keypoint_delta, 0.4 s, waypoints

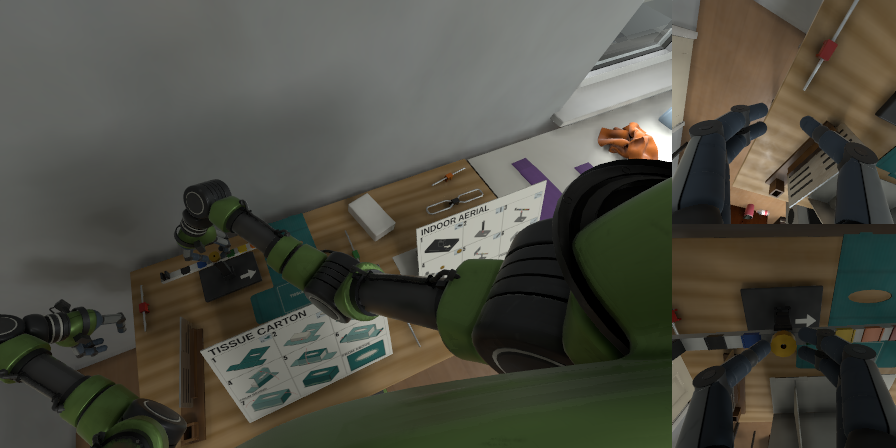R -337 772 351, 1 100 1, 89 -1 45, 29, tips 0 -23 145, 12 24 147, -12 23 146. L -571 817 143, 0 100 0, 72 0 69, 36, tips 0 27 145, 12 -26 146, -12 -26 146. Base. Camera 1708, 0 87 50, 100 0 0

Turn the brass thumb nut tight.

R501499501530500467463501528t500501500i500498500m500499500 L500500500504500502497500496t500500499i500500500m500500500 B500500500
